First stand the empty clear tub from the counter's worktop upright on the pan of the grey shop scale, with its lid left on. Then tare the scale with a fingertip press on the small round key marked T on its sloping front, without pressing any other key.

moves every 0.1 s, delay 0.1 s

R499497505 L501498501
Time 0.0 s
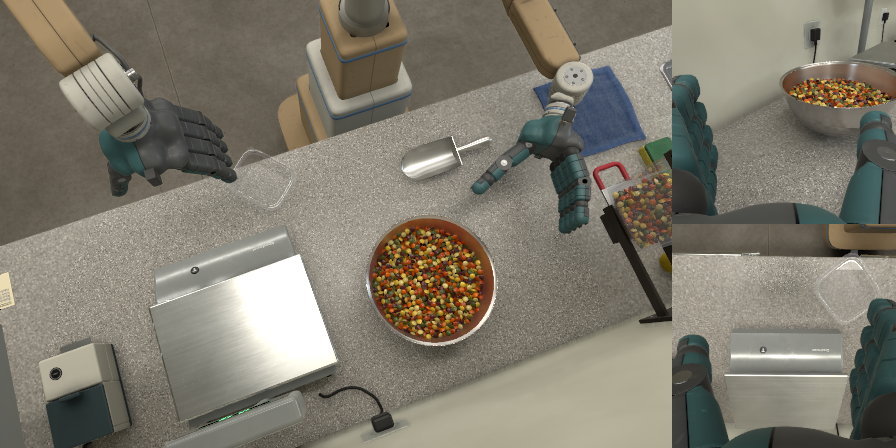C575 R433705329501600500594500533157t500404681i543593684m514593684r486593684l457593684e393608396 L599734322460506409409508540157t500597680i543407683m514407683r486407683l457407683e599727462

R499499505500499500500
R501505506499497499500e496506501 L500499502
R504515508498493497500e488520504
R506527510496488494500e487526505
R510535513495484492500e485531509
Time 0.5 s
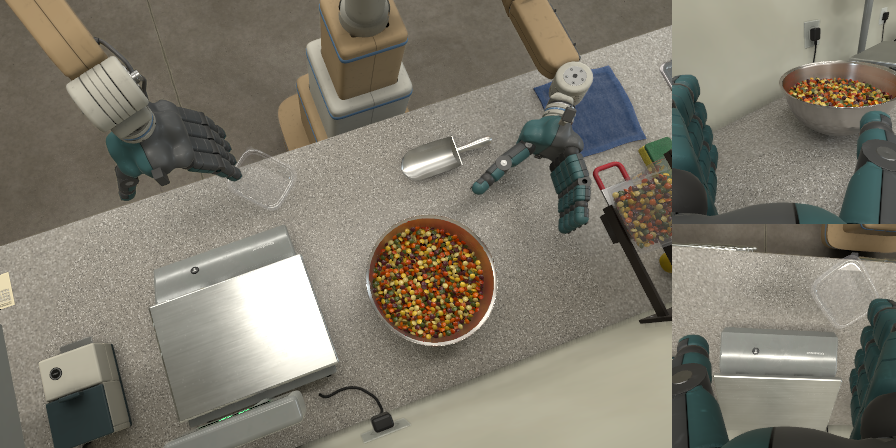C575 R434711330504600498591497541157t500404681i543593684m514593684r486593684l457593684e392611396 L599734322460506409409508540157t500597680i543407683m514407683r486407683l457407683e599728462

R516540517493481490500e484539512
R522540519490479489500e483544517
R526537521488479488500e483546522
R529532522486480488500
R529525521485482489500
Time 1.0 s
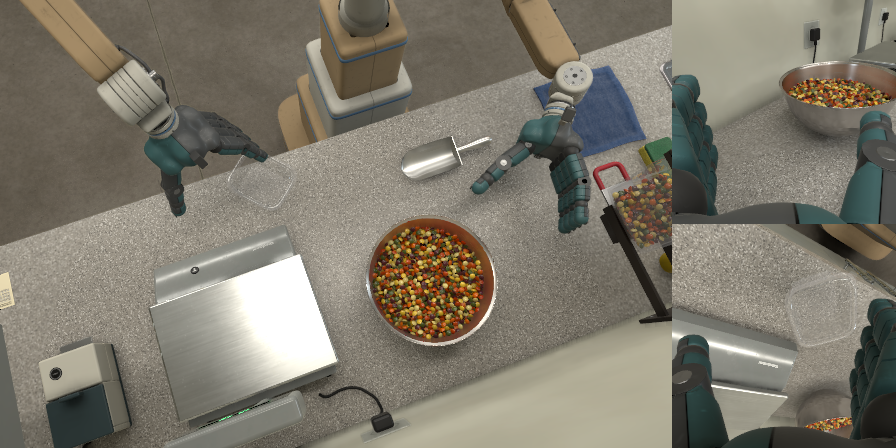C575 R446734338526596486568492573157t500404681i543593684m514593684r486593684l457593684e384630404 L599734322460506409409508540157t500597680i543407683m514407683r486407683l457407683e599727462

R527517519486485490500
R523510516488488492500
R518505512490491494500
R512501508493495496500
R505499504497498498500
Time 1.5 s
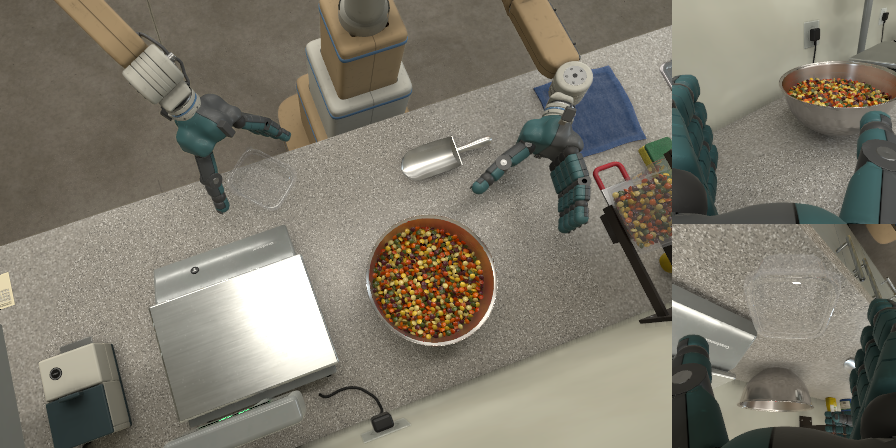C575 R459742345544585473548503588157t500404681i543593684m514593684r486593684l457593684e380648418 L599734322460506409409508540157t500597680i543407683m514407683r486407683l457407683e599727462

R502498502
hold
hold
hold
hold
R500497502
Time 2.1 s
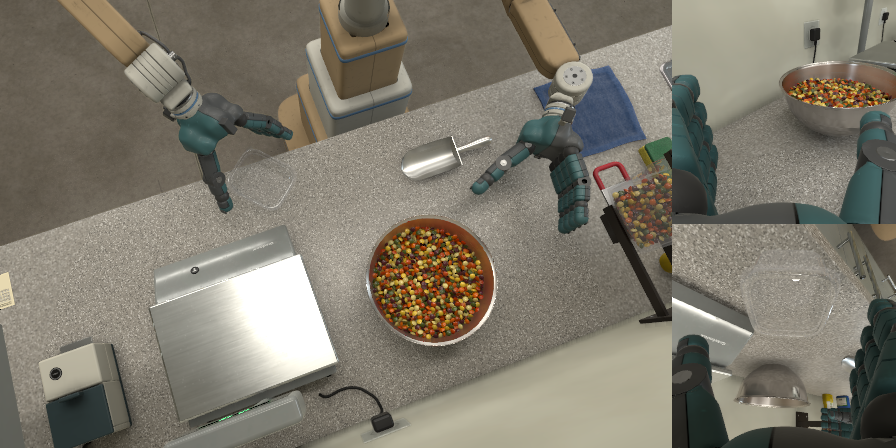C575 R460742345545585472547503588157t500404681i543593684m514593684r486593684l457593684e380649420 L599734322460506409409508540157t500597680i543407683m514407683r486407683l457407683e599727462

R501496503
R501496504
hold
hold
hold
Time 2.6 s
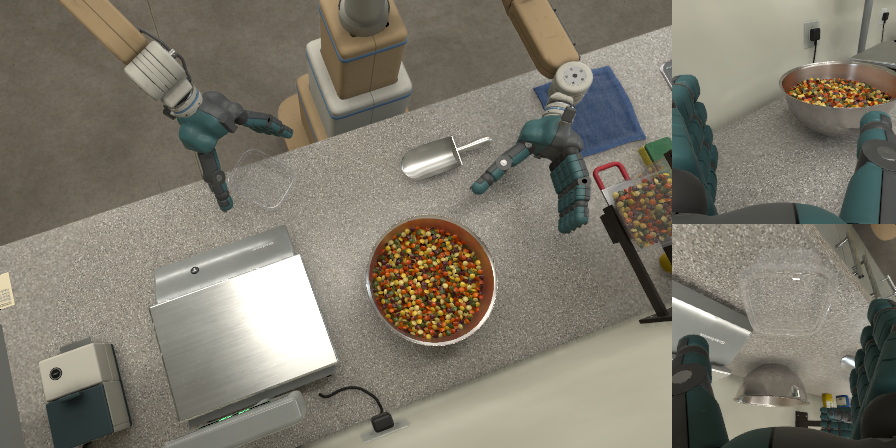C575 R460741346545585472547503588157t500404681i543593684m514593684r486593684l457593684e380647419 L599734322460506409409508540157t500597680i543407683m514407683r486407683l457407683e599727462

R501504501t500504500i500495500m500495500r500495500l500495500
R502510501t500507500i500493500m500493500r500493500l500493500
R503514501500501500500t500511500i500489500m500489500r500489500l500489500
R502516501t500510500i500490500m500490500r500490500l500490500
R503518500t500499500i500501500m500501500r500501500l500501500
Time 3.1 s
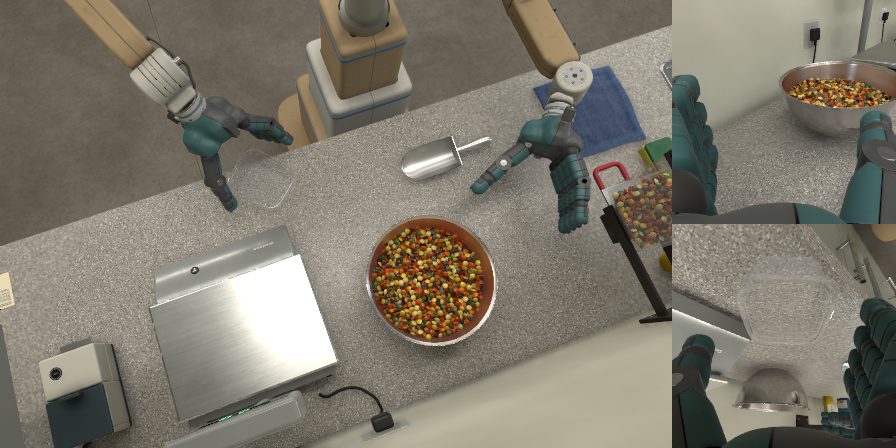C575 R460747345545585472548503588146t500412681i543583684m514583684r486583684l457583684e381660424 L599734322460506409409508540157t500597680i543407683m514407683r486407683l457407683e599727462

R503518500t500500499i500501500m500501500r500501500l500501500
R503517500t500502499i500497500m500497500r500497500l500497500
R503516501t500506499i500493499m500493499r500493499l500493499
R503513501t500510499i500490499m500490499r500490499l500490499
R502508501t500511500i500491500m500491500r500491500l500491500
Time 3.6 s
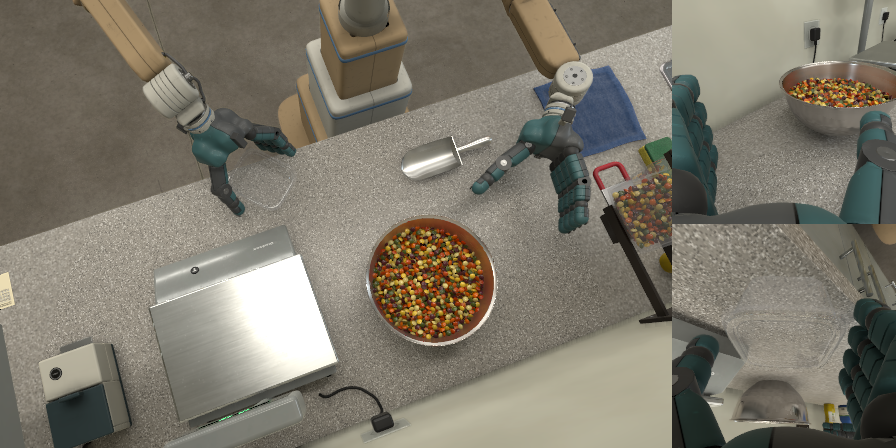C575 R462757345546585472548503588135t500417681i543578684m514578684r486578684l457578684e388681432 L599734322460507409409508540157t500597680i543407683m514407683r486407683l457407683e599727462

R501503501t500502500i500499500m500499500r500499500l500499500
Rt500501500i500498500m500498500r500498500l500498500
Rt500501500i500501500m500501500r500501500l500501500
Ri500499500m500499500r500499500l500499500
Ri500498500m500498500r500498500l500498500
Rt500506500i500492500m500492500r500492500l500492500
Rt500511500i500488500m500488500r500488500l500488500
Rt500511500i500488500m500488500r500488500l500488500
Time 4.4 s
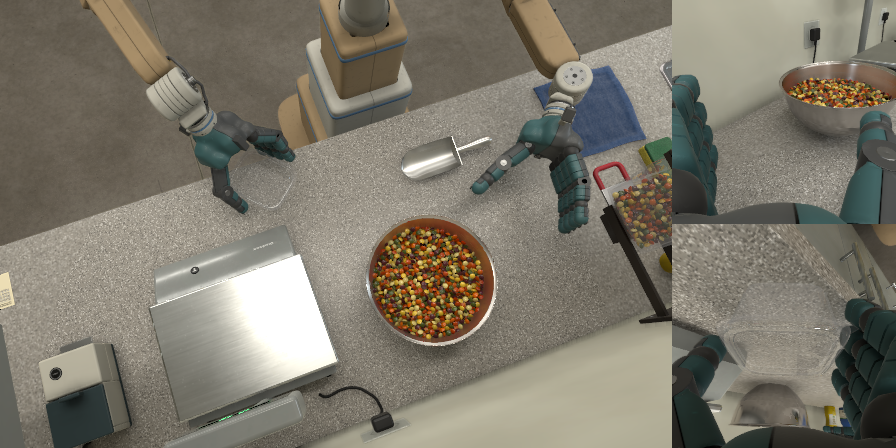C575 R462759345545585472548503588117t500426681i543568684m514568684r486568684l457568684e391685433 L599734322460506409409508540157t500597680i543407683m514407683r486407683l457407683e599727462

Rt500499500i500495500m500495500r500501500l500495500
Ri500495500m500495500l500495500
Ri500495500m500495500l500495500
hold
Rt500503500i500499500m500499500r500499500l500499500
Rr500501500
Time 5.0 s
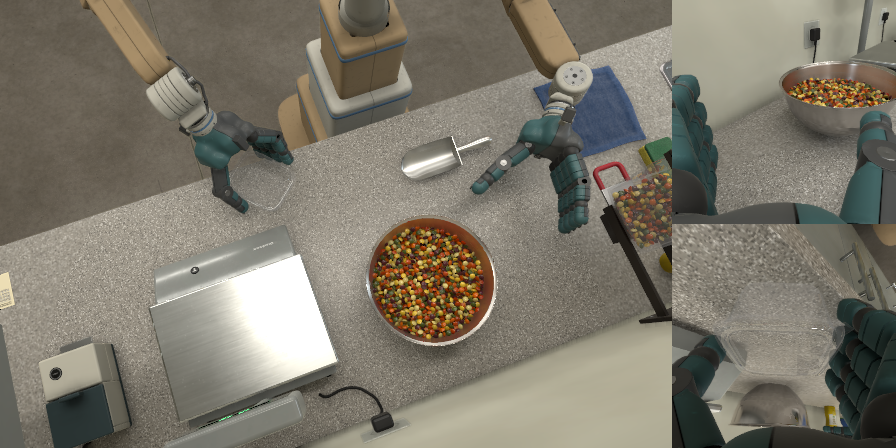C575 R462759345545585472548503588110t500426680i543562683m514562683r486562683l457562683e391685433 L599734322460506409409508540157t500597680i543407683m514407683r486407683l457407683e599727462

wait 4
R500498501
hold
R500499501
hold
hold
hold
R500492500
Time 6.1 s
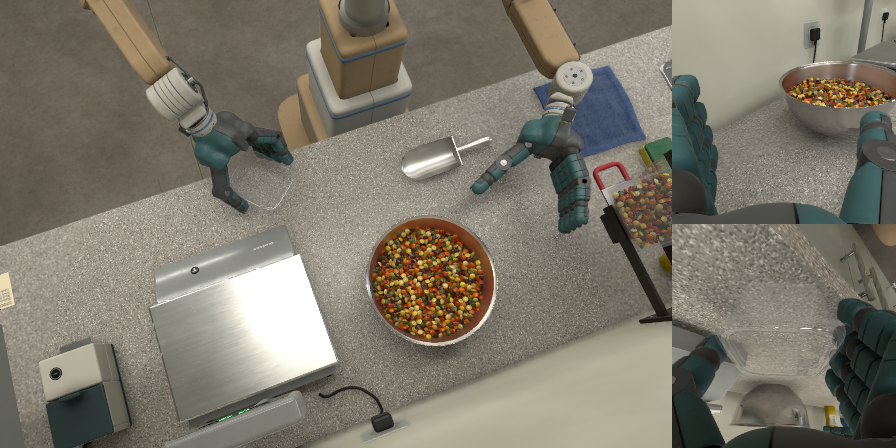C575 R462759344545585472548503588110t500427680i543562683m514562683r486562683l457562683e391685433 L599734322460506409409508540157t500597680i543407683m514407683r486407683l457407683e599727462

R501484498
R501474491
R500467482
R500466472500502500500
R500468466500504500500
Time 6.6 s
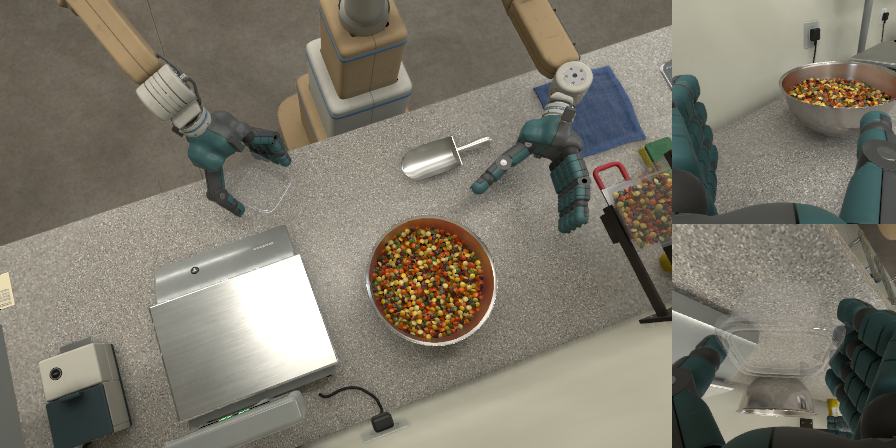C575 R462748338545585472548503587110t500427680i543562683m514562683r486562683l457562683e386675425 L599734322460506409409508540157t500597680i543407683m514407683r486407683l457407683e599727462

R500470463500505500500
R500472462499506500500 L501498502
R500474465499506500500
R500475469499505501500
R500480477499504501500
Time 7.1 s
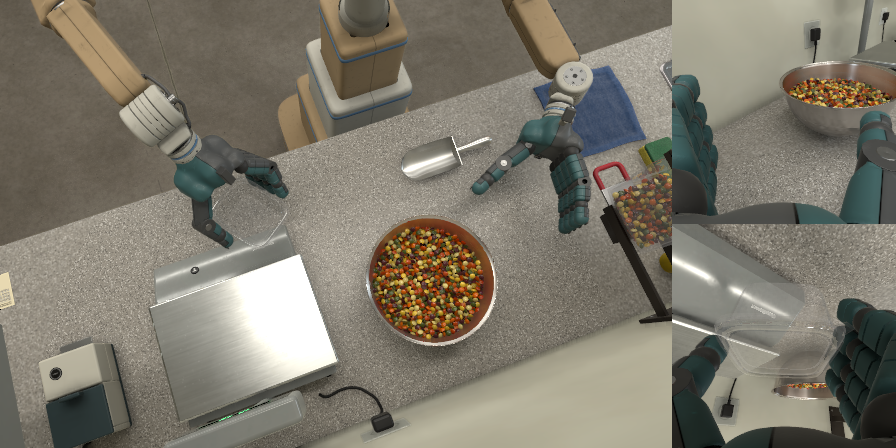C575 R461733318542585468557503582110t500427680i543562683m514562683r486562683l457562683e387669409 L599734322460506409409508540157t500597680i543407683m514407683r486407683l457407683e599727462

R500487487499503500500
R500493496
hold
hold
hold
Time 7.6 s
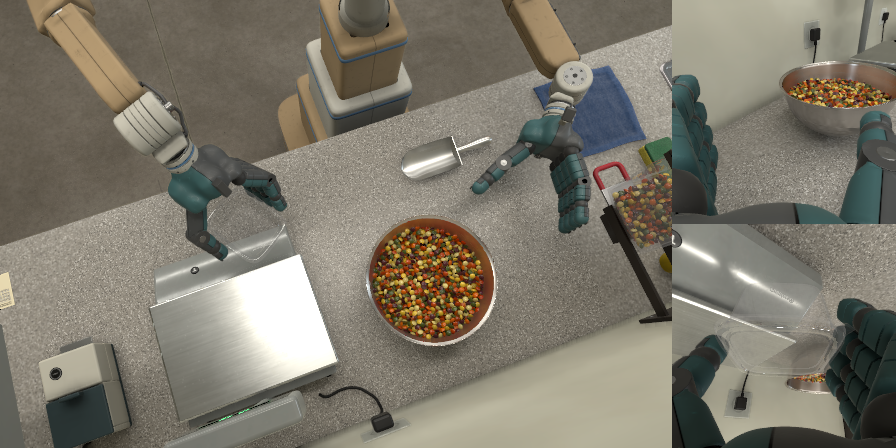C575 R461729312541585466559503580110t500427680i543562683m514562683r486562683l457562683e388669404 L599734322460506409409508540157t500597680i543407683m514407683r486407683l457407683e599727462

R501498501
hold
R500497497500503500500
R500496492500507500500
R501494483499511500500
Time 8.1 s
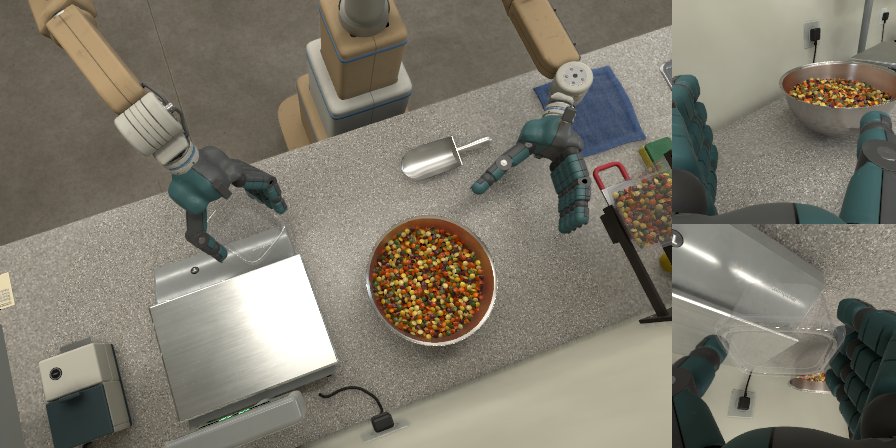C575 R461728310540585465562503578110t500427680i543562683m514562683r486562683l457562683e389670404 L599734322460506409409508540157t500597680i543407683m514407683r486407683l457407683e599727462

R501491474499515500500
R501491468500518500500
R501491465500518501500
R501492464499518501500
R501492464499519500500
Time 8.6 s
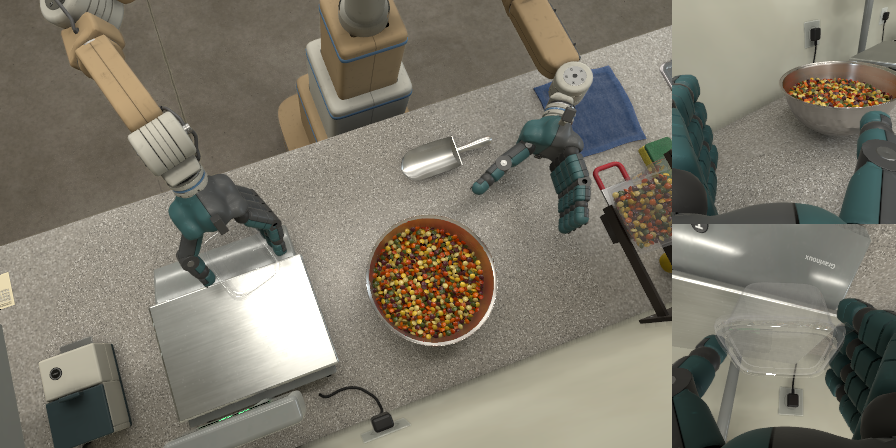C575 R460725293528585455582503556110t500427680i543562683m514562683r486562683l457562683e398682395 L599734322460507409409508540157t500597680i543407683m514407683r486407683l457407683e599727462

R500494465499519500500
R501495466499519501500
R501498467499519501500
R501500468499518501500
R501505470499517501500
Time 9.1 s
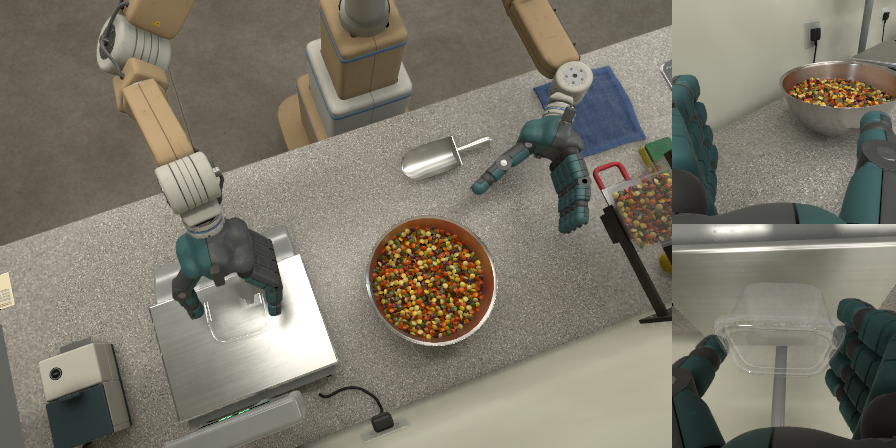C575 R460724273510585448597503524110t500427680i543562683m514562683r486562683l457562683e416693381 L599734322460506409409508540157t500597680i543407683m514407683r486407683l457407683e599727463

R501509472499515501500
R501513479499509501500
R500514486
R499512493499501500500
R499508498
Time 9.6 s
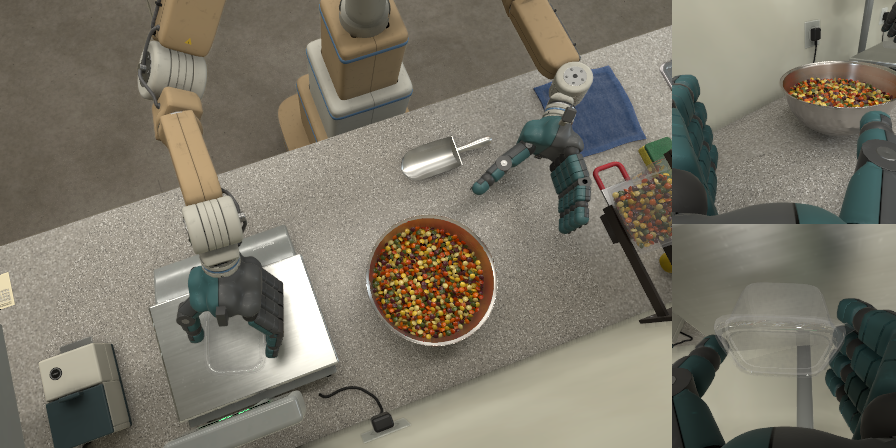C575 R460731260500585447600503506110t500427680i543562683m514562683r486562683l457562683e432697372 L599734322460506409409508540157t500597680i543407683m514407683r486407683l457407683e599728463

R500504500
R501502501
R501501502
R500501502
hold
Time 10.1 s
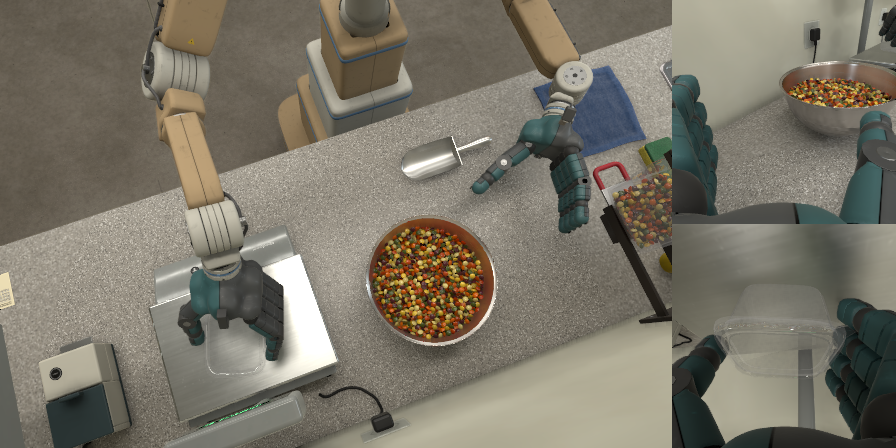C575 R460733259500584446600503506110t500427680i543562683m514562683r486562683l457562683e433698372 L599734322460506409409508540157t500597680i543407683m514407683r486407683l457407683e599727463

hold
Rt500501500r500499500
R500500502t500501500i500499500m500499500r500499500l500499500
Rt500499500i500501500m500501500r500501500l500501500
Rt500498500i500502500m500502500r500502500l500502500
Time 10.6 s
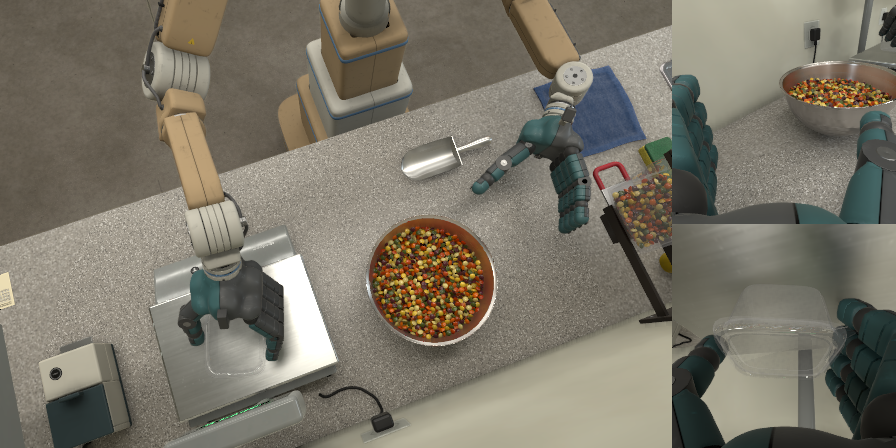C575 R460733259500584446600503506111t500426680i543562683m514562683r486562683l457562683e433698372 L599734322460506409409508540157t500597680i543407683m514407683r486407683l457407683e599727463

Rt500497500i500503500m500503500r500503500l500503500
Rt500497500i500504500m500504500r500504500l500504500
Rt500494500i500510500m500510500r500510500l500510500
Rt500497500
Rt500499500
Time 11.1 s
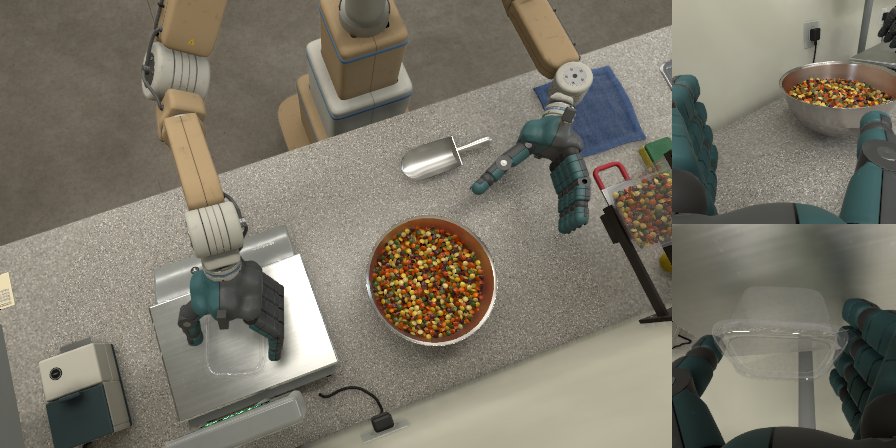C575 R459734259500585447600503506122t500422680i543570684m514570684r486570684l457570684e433698372 L599734322460506409409508540157t500597680i543407683m514407683r486407683l457407683e599727463

Rt500501500
R500495503t500497500i500506500m500506500r500506500l500506500
R500491505t500491500i500510500m500510500r500510500l500510500
R500483509i500510500m500510500r500510500l500510500
R500472514i500506500m500506500r500506500l500506500
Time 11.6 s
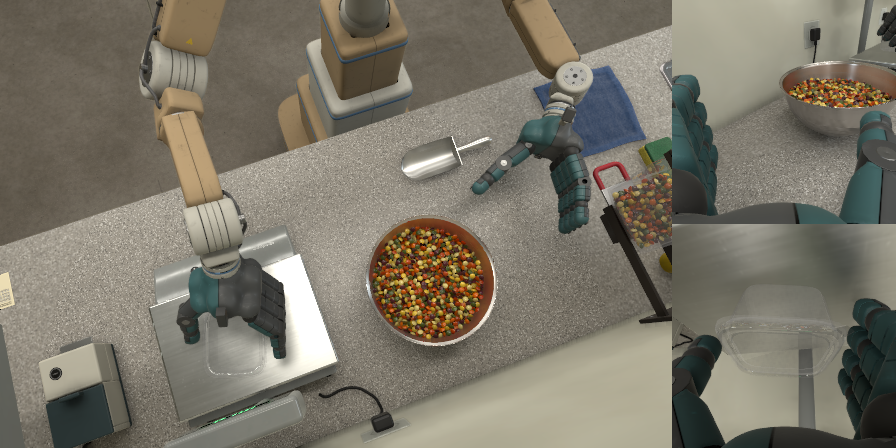C575 R459732260500585447600503506138t500417680i543580684m514580684r486580684l457580684e432698372 L599734322460506409409508540157t500597680i543407683m514407683r486407683l457407683e599727463

R495467522500499500500
R488469529500498500500
R479481534501496499500
R472497536501493499500
R469511536501492499500
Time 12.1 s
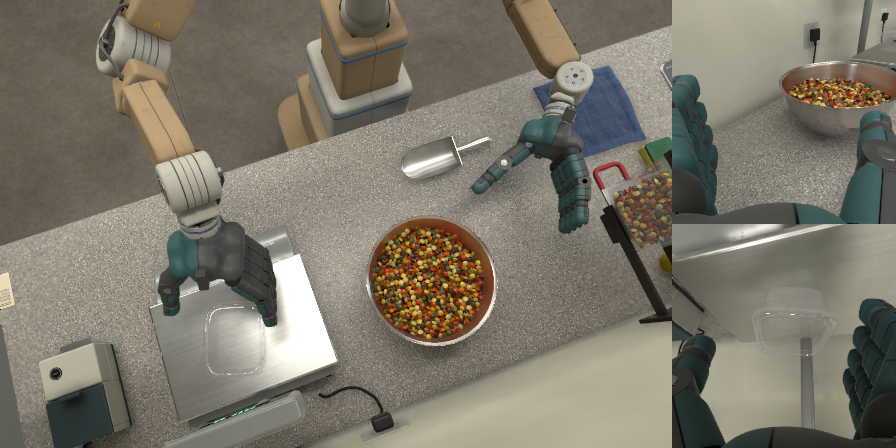C575 R453719275503585447599503511146t500412680i543584684m514584684r486584684l457584684e417691378 L599734323460506409409508541157t500597680i543407683m514407683r486407683l457407683e599727463

R468517535501492499500
R469519533501492499500
R469520533501493499500
R470519532501493499500
R470517531501493499500
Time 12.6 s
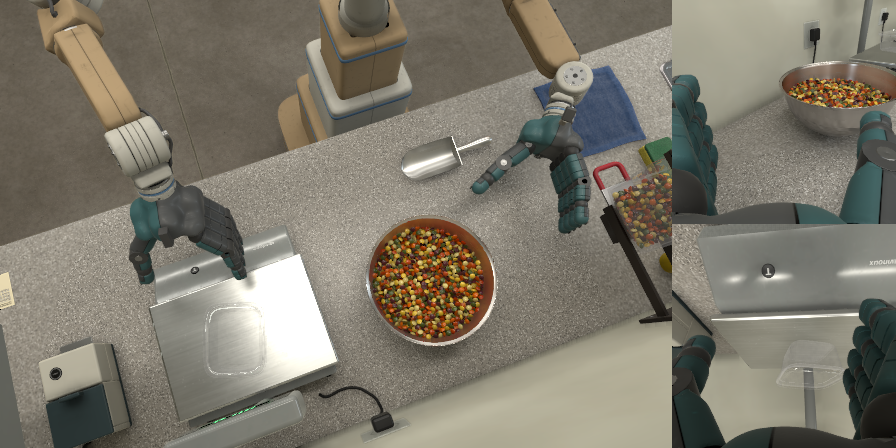C575 R436730293512585449597501525146t500412680i543584684m514584684r486584684l457584684e392675400 L599734322460506409409508541157t500597680i543407683m514407683r486407683l457407683e599727462

R475512527501494499500
R483506519501496500500
R492502511
R498499505500499500500
hold
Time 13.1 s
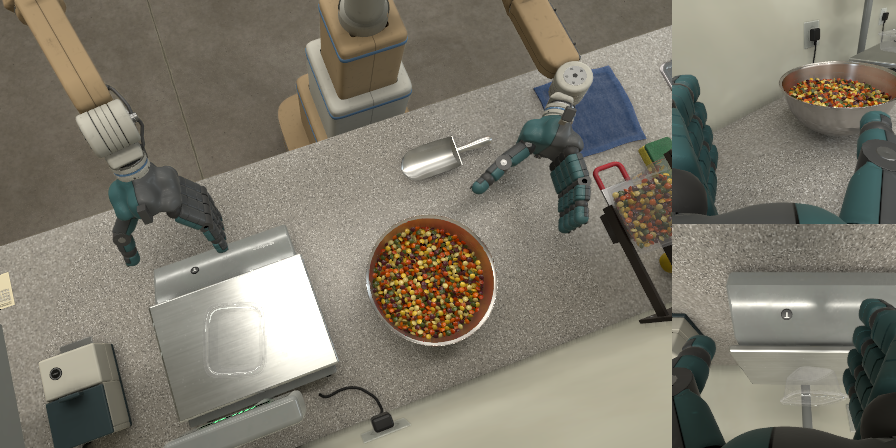C575 R427736303517585451595500532146t500412680i543584684m514584684r486584684l457584684e384658409 L599734322460506409409508540157t500597680i543407683m514407683r486407683l457407683e600727462

hold
hold
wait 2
R500497502
hold
hold
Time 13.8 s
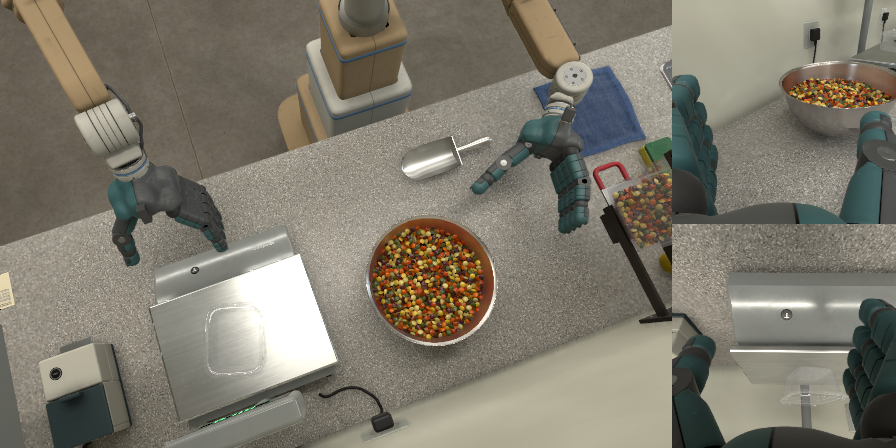C575 R427736303517585451594500533146t500412680i543584684m514584684r486584684l457584684e383657409 L599734322460506409409508540157t500597680i543407683m514407683r486407683l457407683e599727462

Rt500501501
Rt500515507i500492504m500492504r500492504l500492504
Rt500552513i500471511m500471511r500471511l500471511
Rt500587506i500448512m500448512r500448512l500448512
R501498502t500611485i500438506m500438506r500438506l500438506
Rt500597473i500453501m500453501r500453501l500453501
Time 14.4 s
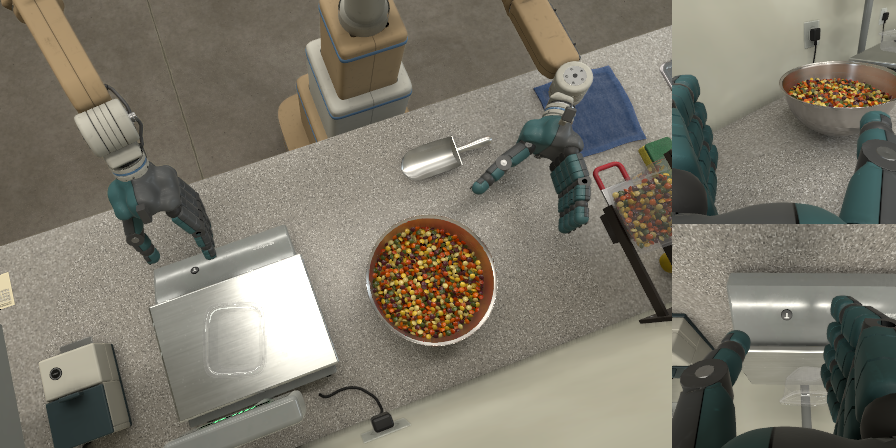C575 R427736303517585451594500533060t500463693i543548696m514548696r486548696l457548696e383657409 L599734322460506409409508540157t500597680i543407683m514407683r486407683l457407683e599727462

Rt500568471i500479499m500479499r500479499l500479499
Rt500540476i500498500m500500501r500500501l500498500
Rt500528482i500493497m500490496r500490496l500493497
Rt500513490i500482485m500486485r500486485l500482485
Rt500494495i500481463m500480465r500480465l500481463
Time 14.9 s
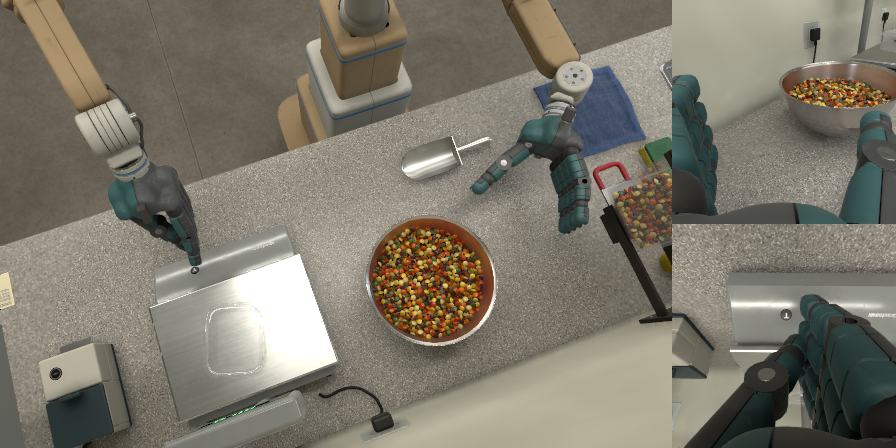C575 R427736303517585451594500533000t500515683i543527696m514527696r486527696l457526696e383657409 L599734322460506409409508540157t500597680i543407683m514407683r486407683l457407683e599727462

Rt500486497i500482453m500486453r500486453l500482453
Rt500484499i500483462m500486463r500486463l500483462
Rt500481504i500480468m500480472r500480472l500480468
Rt500489502m500491485r500491485
Rt500493501m500500496r500500496
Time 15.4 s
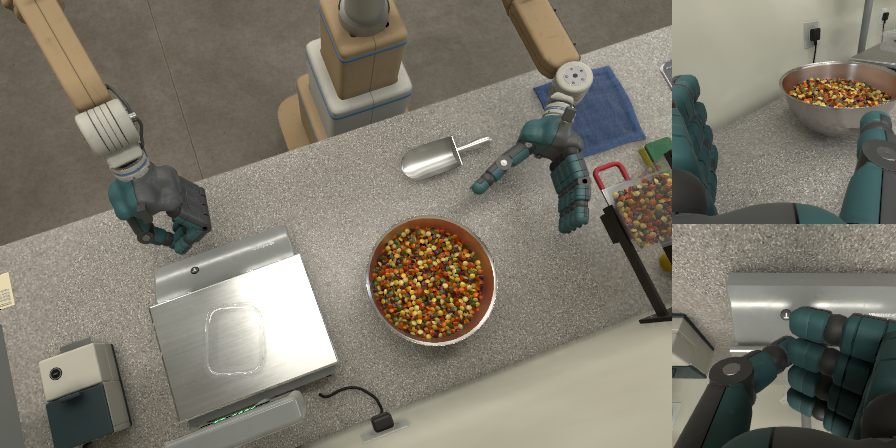C575 R427736303517585451594500533000t500504679i543513652m514513652r486513652l457513652e383657409 L599734322460506409409508540157t500597680i543407683m514407683r486407683l457407683e599727462

Ri500497495m500500495r500500495l500497495
R501503499t500496502m500499497r500499497
R502510496t500499501i500498497l500498497
R504519491500501501500m500500499r500500499
R505524488m500500499r500500499
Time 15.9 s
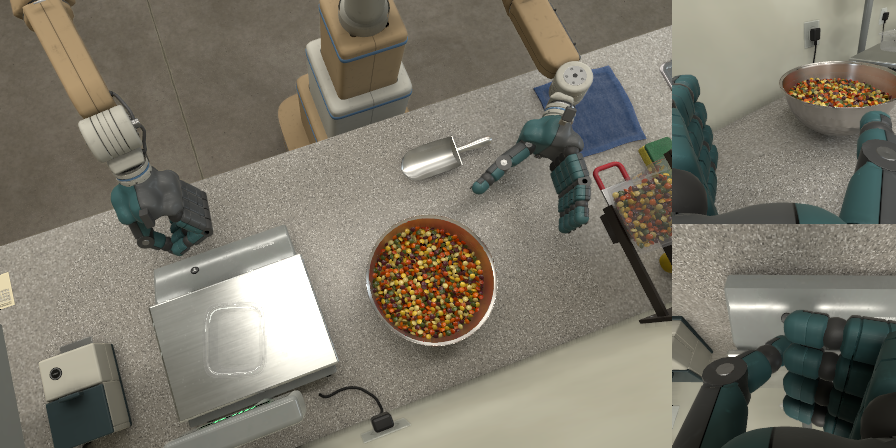C575 R427740301517585451594500533000t500499680i543510646m514510646r486510646l457510646e385663410 L599734322460506409409508540157t500597680i543407683m514407683r486407683l457407683e599727462

R506523489500500500500
R505520491
R504514494t500501501m500499500r500499500
R503509496
R502504498
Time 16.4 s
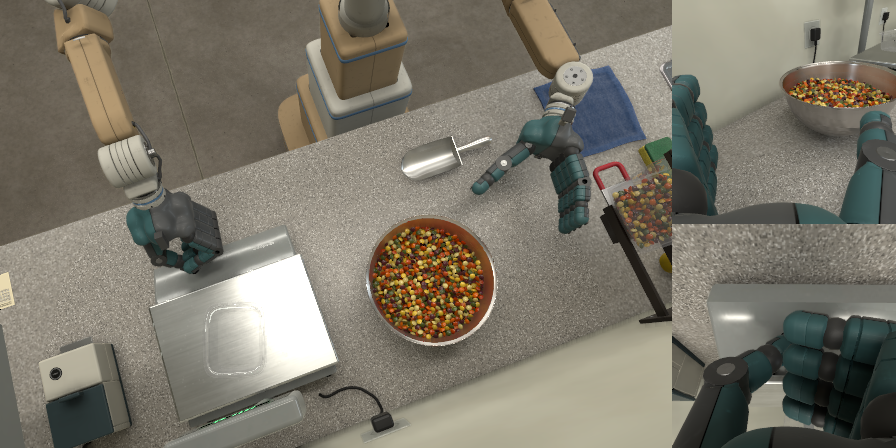C575 R430752295517586451595500533000t500499680i543510645m514510645r486510645l457510645e394684407 L599734322460506409409508540157t500597680i543407683m514407683r486407683l457407683e599727462

R502502499
R502503498
R502504498
hold
hold
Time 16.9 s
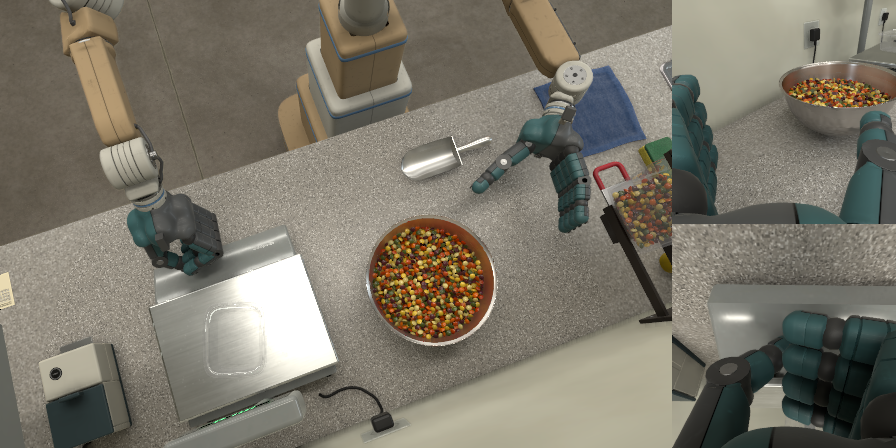C575 R429752295516586451595501532000t500501680i543510645m514510645r486510645l457510645e396686406 L599734323460506409409508540157t500597680i543407683m514407683r486407683l457407683e599727462

R502497503
R501489507
R497475514
R493462521
R491458525
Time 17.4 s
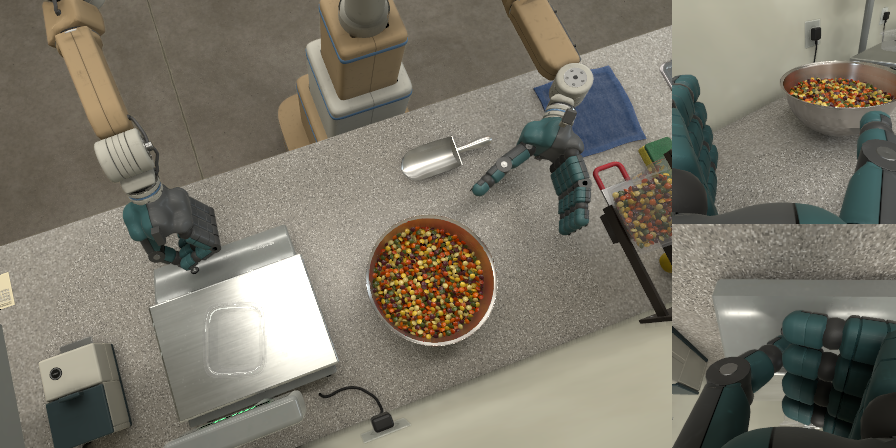C575 R429746298516586451595500532000t500500681i543509645m514509645r486509645l457509645e391679408 L599735322460507409409508540157t500597680i543407683m514407683r486407683l457407683e600727462

R492461524
R495469518
R497478512
R499487507
R500493504
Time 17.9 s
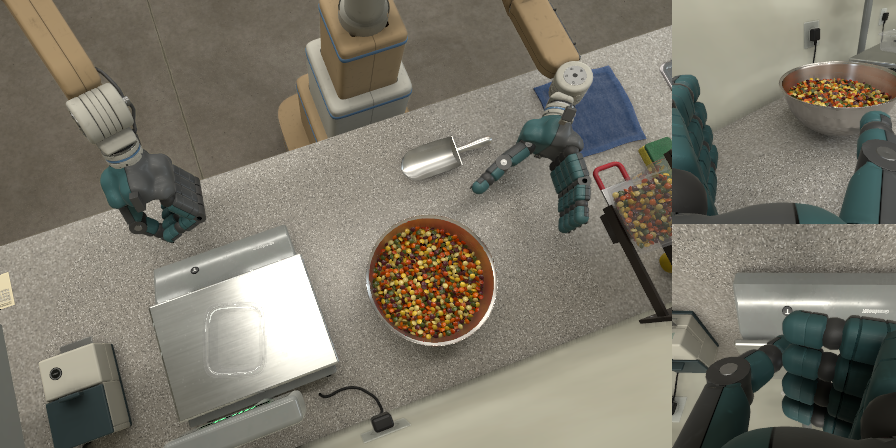C575 R426730307516586451595500532000t500500681i543509645m514509645r486509645l457509645e382640408 L599734322460506409409508540157t500597680i543407683m514407683r486407683l457407683e600727462

hold
hold
hold
hold
hold
R500497504
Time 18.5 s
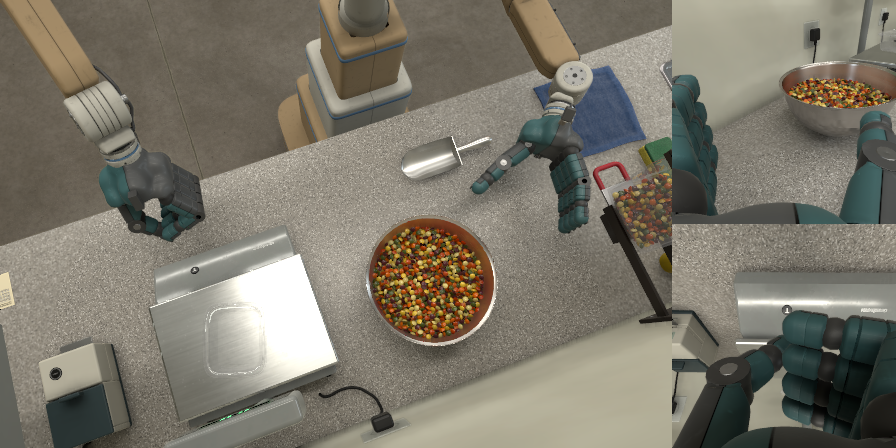C575 R425730307517586451595500532000t500500681i543509645m514509645r486509645l457509645e383635407 L599734322460506409409508540157t500597680i543407683m514407683r486407683l457407683e599727462

hold
hold
hold
Rt500492503i500503507m500503507r500503507l500503507
Rt500473508i500523528m500523528r500523528l500523528
Rt500435509i500555539m500555539r500555539l500555539
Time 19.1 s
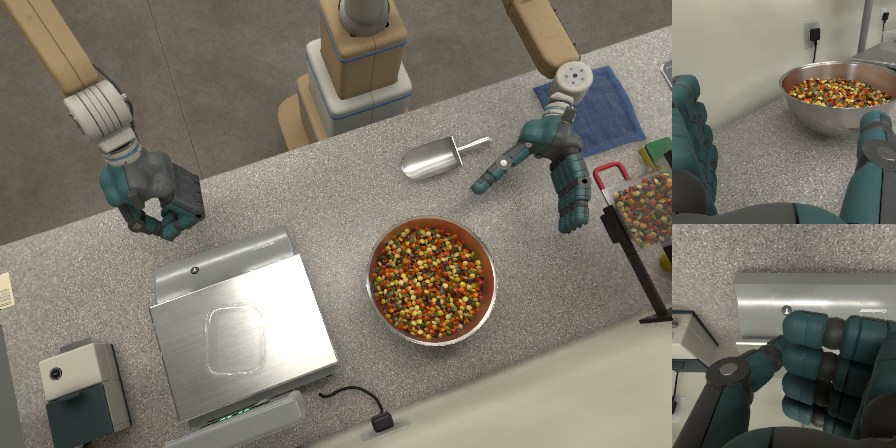C575 R425730307517586451595500532000t500499681i543510647m514510647r486510647l457510647e383634407 L599734322460506409409508540157t500597680i543407683m514407683r486407683l457407683e599727462

Rt500423503i500574529m500574529r500574529l500574529
Rt500435496i500556512m500556512r500556512l500556512
hold
Rt500474492
Rt500480492i500508498m500508498r500508498l500508498
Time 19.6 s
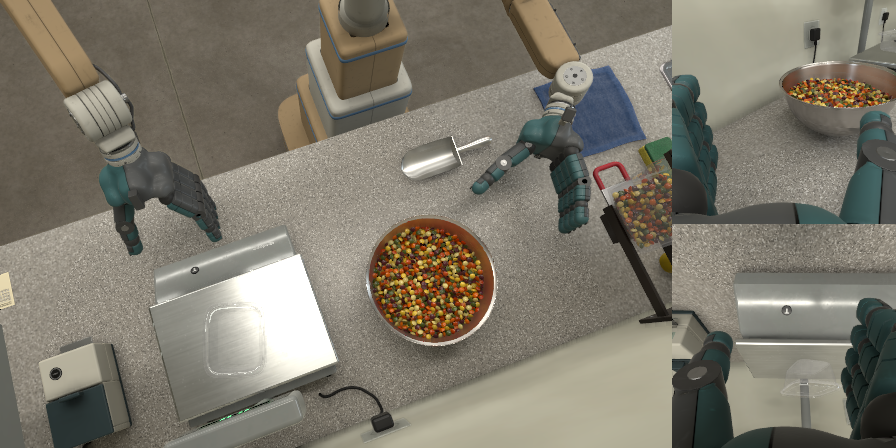C575 R425730307517586451595500532135t500424688i543585685m514585685r486585685l457585685e383634407 L599734322460506409409508540157t500597680i543407683m514407683r486407683l457407683e599727462

hold
Rt500491496i500505499m500505499r500505499l500505499
hold
hold
hold
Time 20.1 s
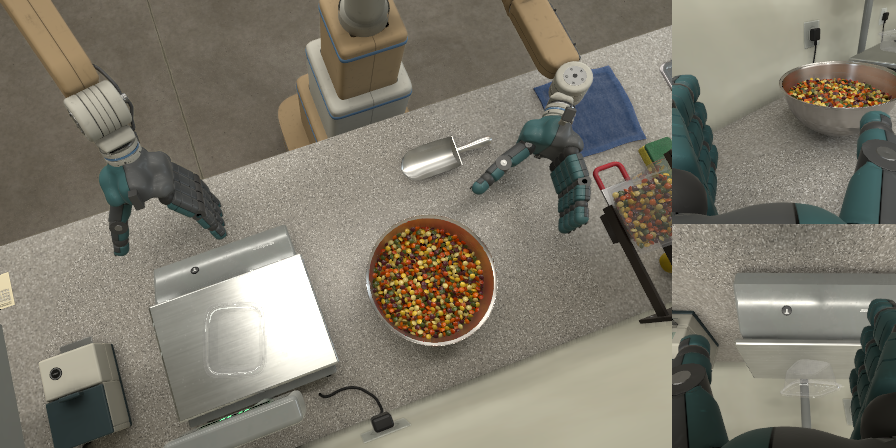C575 R425730307517586451595500532157t500405681i543593683m514593683r486593683l457593683e383634407 L599734322460506409409508540157t500597680i543407683m514407683r486407683l457407683e599727462

hold
hold
hold
hold
hold
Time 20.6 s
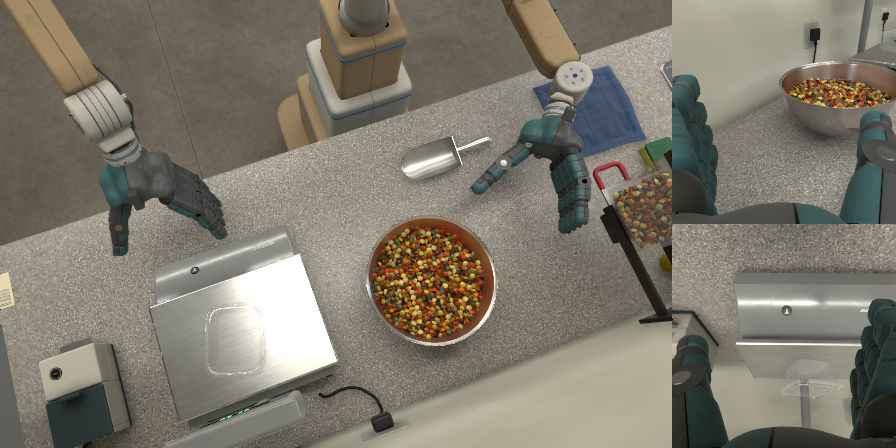C575 R425730307517586451595500532157t500404680i543593684m514593684r486593684l457593684e383634407 L599734322460506409409508540157t500597680i543407683m514407683r486407683l457407683e599727462

hold
hold
hold
hold
hold
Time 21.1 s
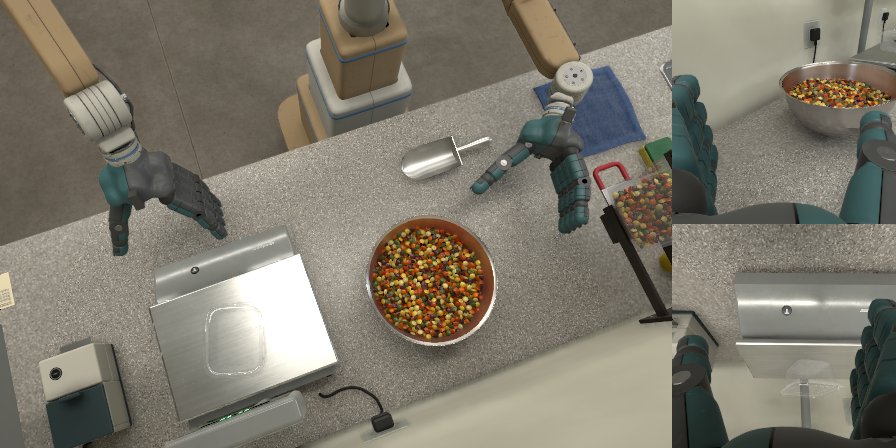C575 R425730307517586451595500532157t500404680i543593684m514593684r486593684l457593684e383634407 L599734322460506409409508540157t500597680i543407683m514407683r486407683l457407683e599727462

done
